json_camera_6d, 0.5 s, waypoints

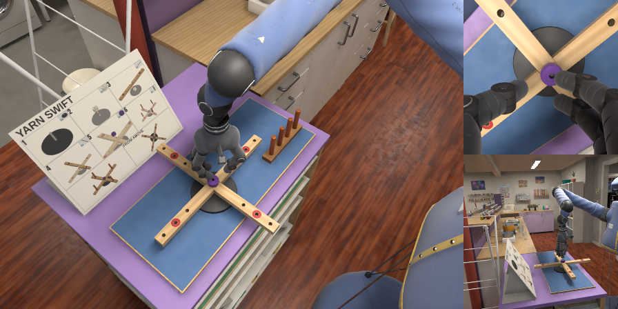R -37 38 932, -1 59 81, -99 10 -8, 30, tips 0 -27 176, 15 25 178, -15 27 178. Camera 908, 0 -59 -81
{"arm": {"position": [-0.037, 0.038, 0.932], "rotation": [0.126, 0.802, -0.584, -0.992, 0.096, -0.082], "gripper": 0.030, "thumb": [0.000, -0.027, 0.176], "index": [0.015, 0.025, 0.178], "middle": [-0.015, 0.027, 0.178]}}

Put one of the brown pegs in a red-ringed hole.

{"arm": {"position": [0.013, -0.006, 0.940], "rotation": [0.776, 0.514, -0.365, -0.630, 0.627, -0.458], "gripper": 0.028, "thumb": [0.000, -0.026, 0.176], "index": [0.015, 0.025, 0.178], "middle": [-0.015, 0.025, 0.178]}}
